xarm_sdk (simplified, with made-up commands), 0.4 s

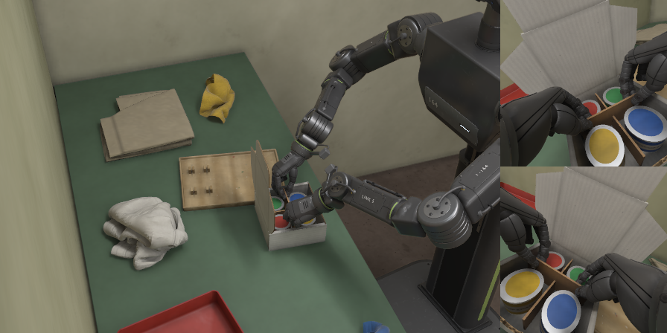R 465 -199 72, 12 31 -94, 98 -21 5, 0, tips 12 35 105, 20 46 105, 2 45 105, -9 36 47, -18 35 43. L 489 -108 73, -7 -35 -93, -97 25 -3, 0, tips 13 -35 105, 20 -46 105, 8 -45 106, -8 -36 47, -19 -35 43. Base. Camera 1160 945 1371, -34 -66 -67, -89 46 0
right.set_servo_cartesian([464.7, -198.8, 71.5, 177.0, -19.0, 78.8])
right.set_gripper_position(0)
right.move_thumb(11.9, 35.1, 104.9)
right.move_index(20.1, 45.7, 105.1)
right.move_middle(2.5, 44.7, 105.2)
right.move_ring(-9.0, 35.9, 46.9)
right.move_little(-18.4, 35.3, 42.7)
left.set_servo_cartesian([488.9, -108.2, 72.5, -178.3, -21.0, -105.3])
left.set_gripper_position(0)
left.move_thumb(13.3, -35.4, 104.8)
left.move_index(19.5, -45.8, 105.2)
left.move_middle(8.0, -45.4, 105.6)
left.move_ring(-8.1, -36.1, 47.3)
left.move_little(-18.6, -35.4, 42.7)
base.move(0.0, 0.0, 0.0)

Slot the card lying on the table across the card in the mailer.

right.set_servo_cartesian([464.6, -199.0, 65.8, 177.0, -19.0, 78.8])
right.move_thumb(12.9, 56.1, 94.9)
right.move_index(17.6, 35.1, 100.4)
right.move_middle(4.0, 34.4, 99.5)
right.move_ring(-8.7, 35.7, 47.1)
right.move_little(-18.1, 35.3, 42.7)
left.set_servo_cartesian([489.1, -108.2, 66.6, -178.4, -21.0, -105.3])
left.move_thumb(15.4, -57.1, 95.0)
left.move_index(18.3, -36.7, 101.5)
left.move_middle(4.4, -33.2, 99.2)
left.move_ring(-8.2, -35.8, 47.2)
left.move_little(-18.4, -35.5, 42.6)
